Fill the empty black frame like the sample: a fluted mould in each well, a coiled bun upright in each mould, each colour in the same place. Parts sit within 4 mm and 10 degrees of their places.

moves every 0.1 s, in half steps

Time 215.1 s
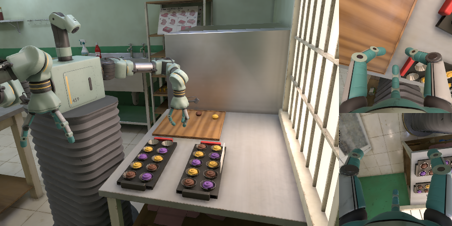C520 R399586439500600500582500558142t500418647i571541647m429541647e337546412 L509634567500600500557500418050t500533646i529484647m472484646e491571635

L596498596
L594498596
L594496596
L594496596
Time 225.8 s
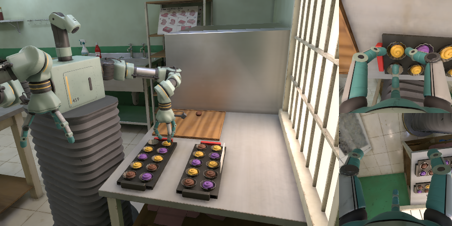C520 R399586439500600500582500558142t500418647i571541647m429541647e337546412 L489639538500600500528500404048t500533647i528484647m472484647e500580607

L534450571
L548466600
L558484619
L561492626
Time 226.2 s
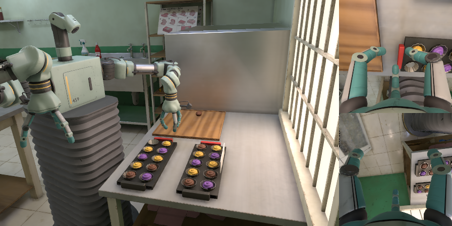C520 R399586439500600500582500558142t500418647i571541647m429541647e337546412 L498634555500600500529500404049t500533647i529484647m472484647e496573623

L563496624
L562498624
L562500624
L560498623
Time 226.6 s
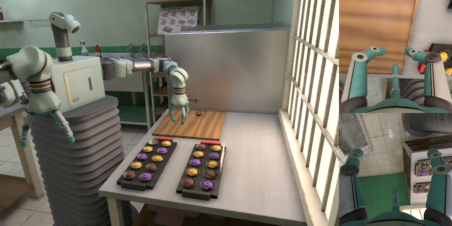C520 R399586439500600500582500558142t500418647i571541647m429541647e337546412 L509634577500600499528499404049t500533647i529484647m472484647e487570642

L562498624
L562496624
L562498624
L560498623
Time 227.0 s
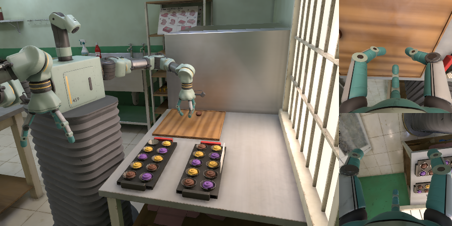C520 R399586439500600500582500558142t500418647i571541647m429541647e337546412 L521634600500600499529499404049t500533647i529484647m472484647e478567654

L560498621
L560496621
L560498621
L558500621
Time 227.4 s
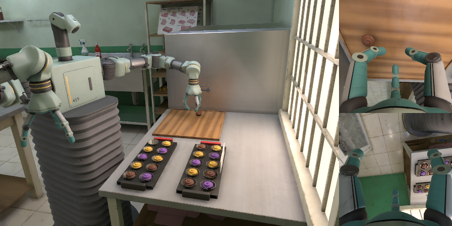C520 R399586439500600500582500558142t500418647i571541647m429541647e337546412 L532634621500600499529499404049t500533647i529484647m472484647e473565659

L551506607
L542510589
L528514559
L517514536
